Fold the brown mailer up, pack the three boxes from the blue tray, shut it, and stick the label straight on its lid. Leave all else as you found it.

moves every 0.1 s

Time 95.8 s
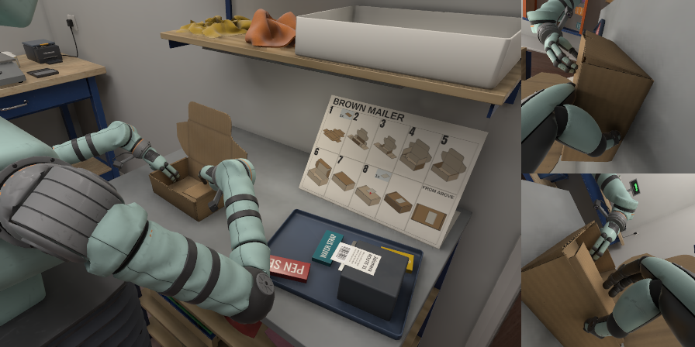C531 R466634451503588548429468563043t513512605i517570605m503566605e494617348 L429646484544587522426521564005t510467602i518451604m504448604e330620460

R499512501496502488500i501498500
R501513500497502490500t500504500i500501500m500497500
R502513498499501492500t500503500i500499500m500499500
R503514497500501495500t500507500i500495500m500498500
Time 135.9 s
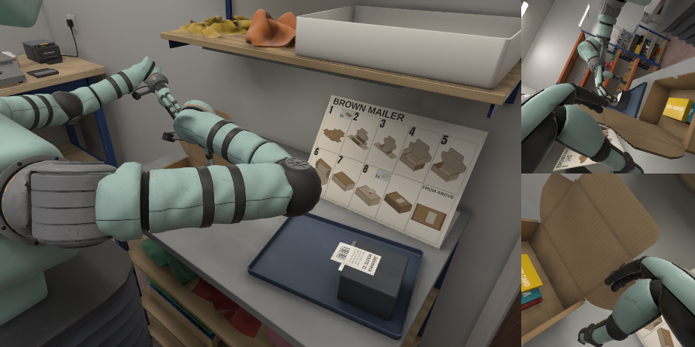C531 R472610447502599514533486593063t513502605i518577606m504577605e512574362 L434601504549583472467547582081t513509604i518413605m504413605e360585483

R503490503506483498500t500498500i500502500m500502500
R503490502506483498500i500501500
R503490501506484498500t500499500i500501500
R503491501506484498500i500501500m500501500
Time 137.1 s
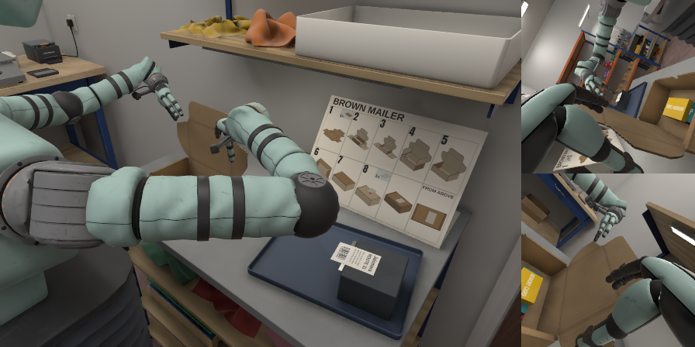C531 R477601452489591539456460581073t512496605i518582606m504582605e516572347 L434601504549583472467547582081t513509604i518413605m504413605e360585483

R505498501506483497500t500499500i500502500
R504498501506483497500i500501500m500501500
R505498501506483498500t500498500i500501500m500502500
R505499500506483498500
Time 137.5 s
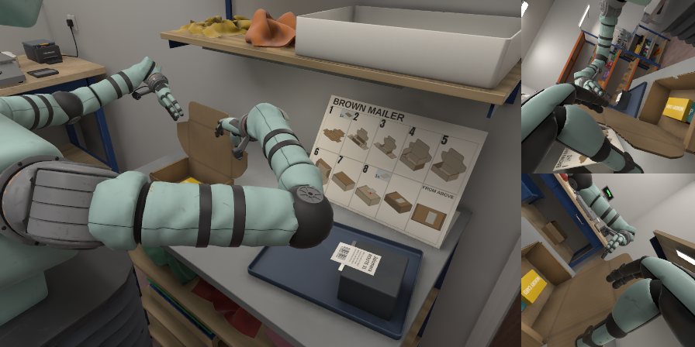C531 R479600453481588543436456563076t512495605i518584605m504584605e514579349 L434601504549583472467547582081t513509604i518413605m504413605e360585483

R506500500506483498500t500498500i500502500m500502500
R506499500506483498500
R506499499506484498500m500501500
R507499499506484498500
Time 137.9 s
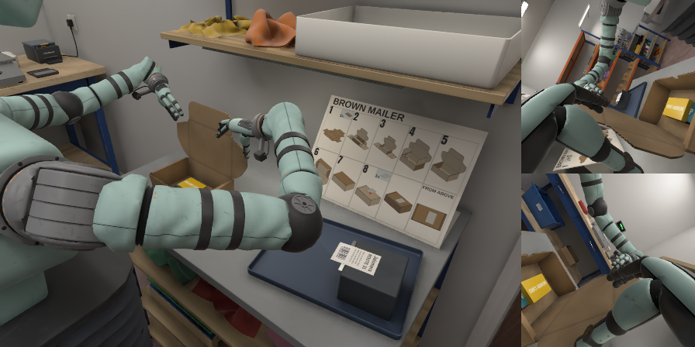C531 R482601453472585545421453540080t512493604i518586605m504585605e512585354 L434601504549583472467547582081t513509604i518413605m504413605e360585484

R508499501505486498500t500499500i500501500m500502500
R508499503503491498500
R508500504502495499500t501498500i500502500m500502500
R509499505e495503513
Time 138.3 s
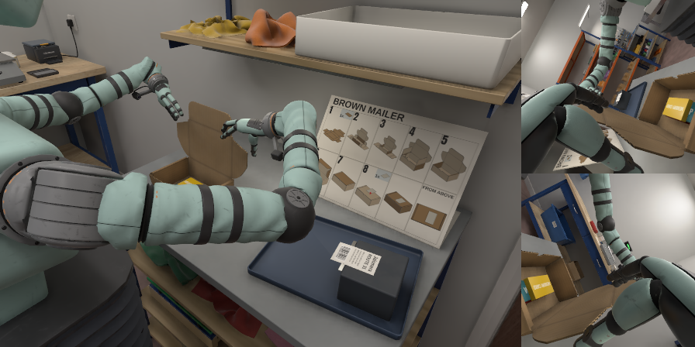C531 R486601455467583546415453524081t512492604i518586605m504587605e510586361 L434601504549583472467547582081t513509604i518413605m504413605e360585483

R507499504e495503511
Rt500499500
hold
hold
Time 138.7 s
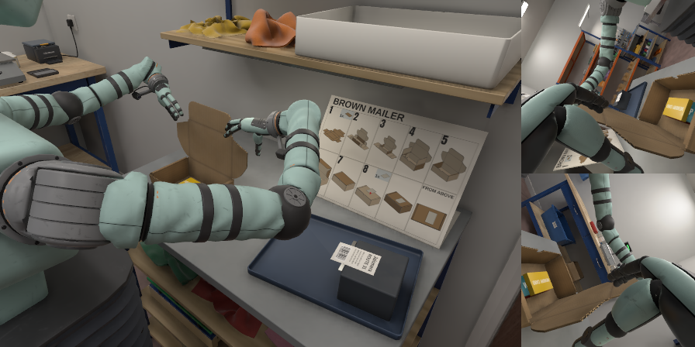C531 R488601456467583546415453524081t513491604i518588605m504588605e509586363 L434601504549583472467547582081t513509604i518413605m504413605e360585483

hold
hold
R500499499
R501499499
hold
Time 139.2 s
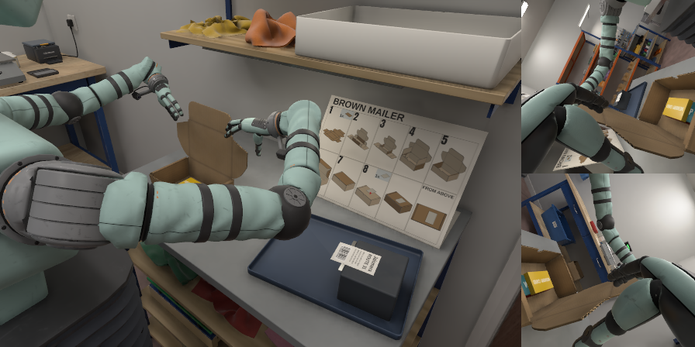C531 R488601456467583546415453524081t513491604i518588605m504588605e509586363 L434601504549583472467547582081t513509604i518413605m504413605e360585483

hold
R493512504t500503501i500495501m500497500e492513508 L505511493t500497501i500504501m500502500e508513495
R487523509t500508501i500491501m500492500e487521512 L511523488500499500500t500492501i500509501m500507500e511522491
R489519509499502501500t500512501i500486501m500488500e490516509 L510520490499497500500t500488501i500513501m500511500
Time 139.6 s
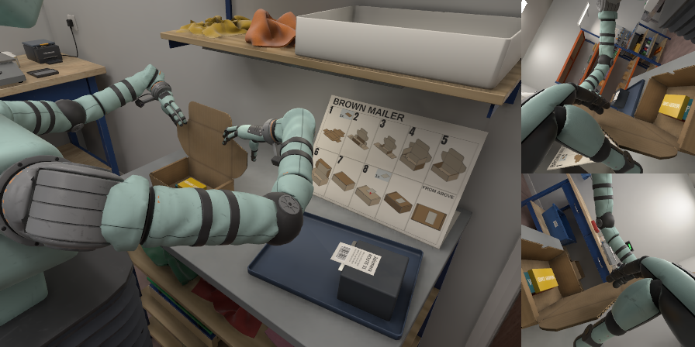C531 R485608459467583545415452524073t513496605i518581606m504583605e506591365 L437608502549583472466547581074t513504605i518419606m504416605e362591481

R493509505498505502500t500511500i500488500m500488500 L506509493498495501500t500489500i500511500m500511500
R496502499497509504500t500509500i500497500m500490500 L501502495495491503500t500491499i500508499m500511499
R498499496496512507500t500503500i500497500m500495500 L498498496493488504500t500499500i500499500m500501500
R498497496496512507500t500503500i500497500m500496500 L497498496493488504500t500491500i500504500m500502500
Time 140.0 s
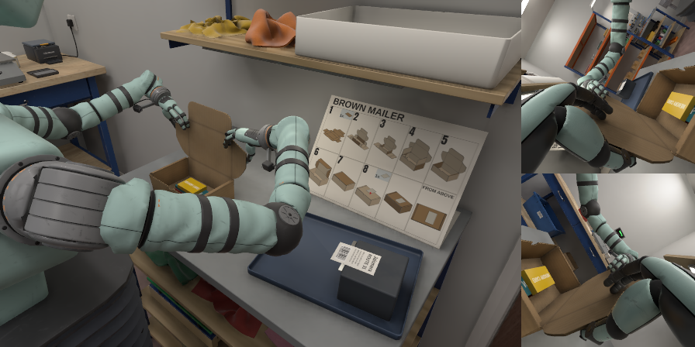C531 R483610459467583545424448539055t512505605i518573606m504573605e506595362 L438609500549583473452551571057t512496605i518427606m504426605e358596480

R498498497496510505500t500504500i500497500m500499500 L497498497494490503500t501476497i500515498m500509499
R498498497496509505500t501516498i500491499m500495499 L498497498495491502500t502469494i500522497m500513498
R498498497497509505500t502527495i500485498m500491498 L498497497495492502500
R497497498497509505500t503529494i499482497m500488498 L498498496494491503500t502489497i500505499m499507499
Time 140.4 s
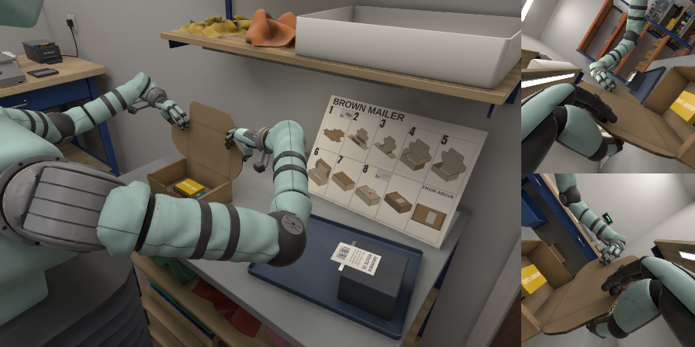C531 R483609459467583545433446550039t511516604i518564605m504569605e507596357 L437609500549583473442554561021t511473602i518446603m504434604e353599479

R497497498496509505500t503519496m500488499 L498497496494491503500t502502501i500495501m499502500
R497497497496509505500t502502500i500501500m499497500 L498497496495491503500t502508502i500491501m499500500
R497497497497509505500t502493502i500508502m499500500 L498498496495491503500t502510502i500491501m499499500
R497497498497509505500t502490502i501510502m499501500 L498497496495491502500t502510501i500493501
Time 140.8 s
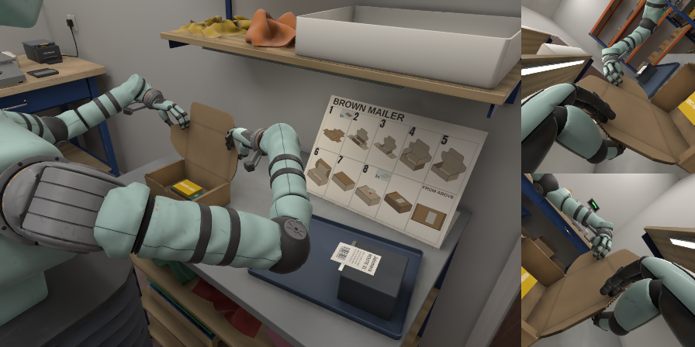C531 R481609458467583545446444563026t510524603i517559604m504566605e508596353 L436609498549583473431556546031t510479603i518438604m504433605e348602478

R496498498497509505500t502492501i500507501 L499497496495491502500t503507501i500495501m499499500
R496498498497509505500t503493501i500505500m499502500 L500497496495491503500t503506501i500496501m499498501
R496498499497509505500t503492501i500506500m499503500 L499498496494491503500t503507501i500496500
R495498500496511506500t503491501i500506500m499504500 L500498494493489503500t503507501i500495500m499497501
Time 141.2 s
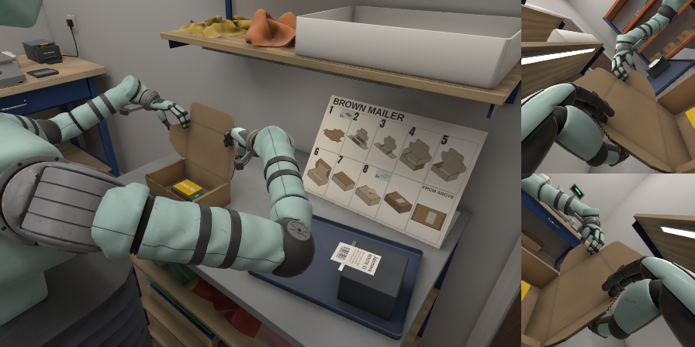C531 R480608458467583546460444573039t509515604i517566605m504567605e509594350 L436608497549583473423556532041t509487604i518433605m504433605e343604476

R492498500495512507500t504495500i500501500m499501500 L502498491493487504500t504504501i500498500m499499500
R489498501495511506500t504494500i500502500m499503500e506483499 L503498489493488504500t505504500i500499500m500498500
R488499503496510505500t505497500i500500501 L505499489494491503500t505502500i500501500
R488499505498507504500t505497501m499502501 L507500488496494501500t505501500m500498500
